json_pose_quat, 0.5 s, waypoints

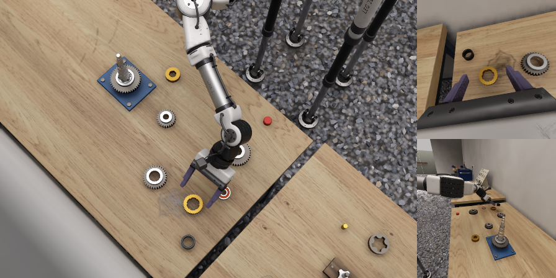R 887 169 79, 72 6 -69, 8 -100 0, 84. Base. Camera 1119 390 1528, -24 -20 -95, -69 72 2
{"arm": {"position": [0.887, 0.169, 0.079], "rotation": [0.016, -0.918, -0.035, -0.395], "gripper": 0.084}, "base": [0.000, 0.000, 0.000]}

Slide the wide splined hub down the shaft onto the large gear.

{"arm": {"position": [0.906, 0.172, 0.029], "rotation": [0.014, -0.919, -0.036, -0.393]}}
